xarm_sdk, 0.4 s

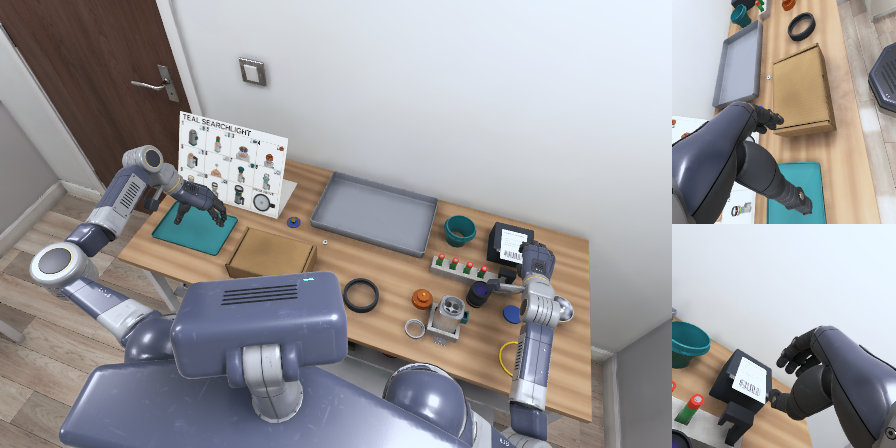R 586 -493 181, 57 -8 -82, 81 -11 57, 29, tips 14 25 124, 21 70 125, 4 69 126, -12 70 122, -27 72 109. L 509 389 211, -5 16 -99, -30 94 16, 96, tips 15 12 123, 21 -105 125, 4 -106 126, -13 -107 122, -28 -104 102. Base. Camera -105 -102 1123, 60 11 -80, 19 -98 1
right.set_servo_cartesian([585.7, -493.2, 181.0, 145.0, 0.1, 81.9])
right.set_gripper_position(261)
right.move_thumb(14.4, 24.9, 123.9)
right.move_index(21.0, 69.6, 125.3)
right.move_middle(4.0, 69.0, 125.6)
right.move_ring(-12.5, 69.9, 121.7)
right.move_little(-27.4, 72.0, 109.2)
left.set_servo_cartesian([508.8, 389.4, 210.9, 170.5, 0.0, -162.6])
left.set_gripper_position(850)
left.move_thumb(15.2, 12.1, 123.1)
left.move_index(21.0, -104.7, 124.6)
left.move_middle(4.2, -106.1, 125.6)
left.move_ring(-12.8, -107.1, 121.7)
left.move_little(-27.8, -104.5, 102.1)
base.move(0.0, 0.0, 0.0)

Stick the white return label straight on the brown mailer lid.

right.set_servo_cartesian([586.5, -491.9, 181.3, 145.1, 0.3, 81.9])
right.set_gripper_position(258)
right.move_thumb(14.5, 24.7, 123.9)
right.move_index(21.1, 69.3, 124.9)
right.move_middle(4.0, 68.6, 124.9)
right.move_ring(-12.5, 69.9, 121.8)
right.move_little(-27.4, 72.0, 109.1)
left.set_servo_cartesian([509.7, 390.8, 209.9, 170.7, -0.1, -162.6])
left.move_thumb(15.1, 11.4, 123.5)
left.move_index(21.0, -105.4, 124.6)
left.move_middle(4.2, -106.3, 125.6)
left.move_ring(-12.7, -106.6, 121.4)
left.move_little(-27.6, -104.1, 102.0)
base.move(-1.1, -41.4, 1.6)
